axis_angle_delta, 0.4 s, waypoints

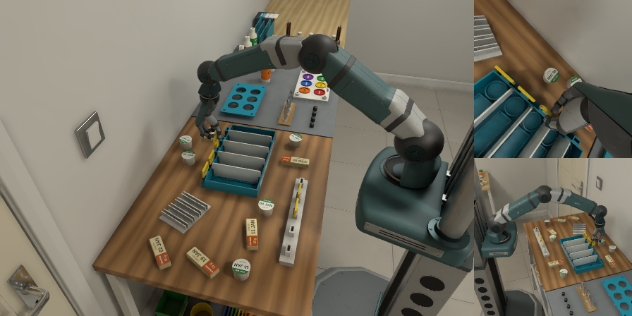R 661 14 97, -54 -15 -83, 81 19 -56, 0, tips 18 44 122, 18 59 108, 6 43 74. Base. Camera 107 856 866, 37 -66 -65, -87 -49 -1

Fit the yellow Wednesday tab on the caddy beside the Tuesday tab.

position: 0.0 0.0 -2.5; rotation: 0.05 -0.93 0.36 0.7; thumb: 0.1 0.5 -0.2; index: -0.1 -0.2 0.0; middle: 0.0 0.0 0.0
base: 0.0 0.0 0.0
